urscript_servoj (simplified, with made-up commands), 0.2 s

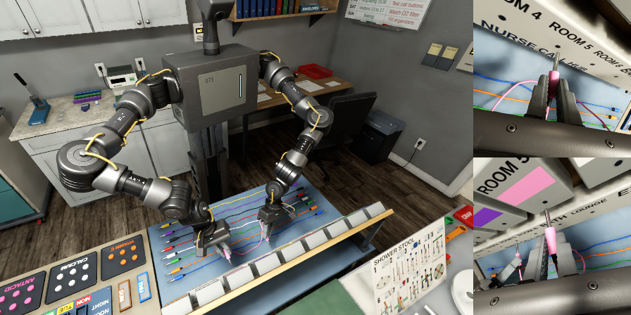R joints 88 48 -117 106 -37 -15 -17, 547 -267 222, 33 28 -90, -31 -87 -38, 12. L joints 73 1 -114 76 -37 -18 -15, 534 -68 125, 24 -37 -90, 4 -92 39, 13. Torso joints 929. Base. Camera 880 -433 944, -64 42 -64, 55 83 -1
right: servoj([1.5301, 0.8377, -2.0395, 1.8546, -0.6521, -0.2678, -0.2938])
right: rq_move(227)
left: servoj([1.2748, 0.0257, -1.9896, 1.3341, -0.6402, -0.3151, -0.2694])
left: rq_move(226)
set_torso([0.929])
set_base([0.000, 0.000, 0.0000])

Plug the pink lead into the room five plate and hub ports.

right: servoj([1.5252, 0.8321, -2.0382, 1.8303, -0.6471, -0.2548, -0.3056])
right: rq_move(255)
left: servoj([1.2718, 0.0233, -1.9914, 1.3156, -0.6354, -0.3036, -0.2792])
left: rq_move(255)
set_base([0.000, 0.000, -0.0002])
